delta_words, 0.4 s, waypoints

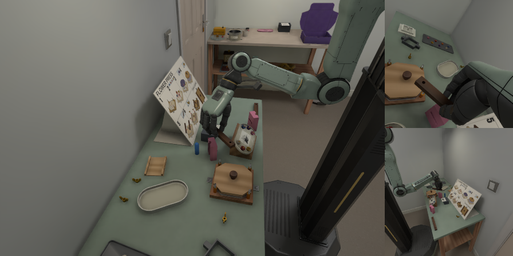R 79 523 633, 1 100 -4, -76 -2 -65, 16, tips 20 35 149, 27 72 150, 5 69 150, -17 66 146. Base. Camera 677, -2 62 78, 100 4 0

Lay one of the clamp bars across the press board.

R right 27 down 18 near 116 tipnear 1 ccw 27 tipright 1 close 15t500527491i500485495m500493497r501496498 B500500500
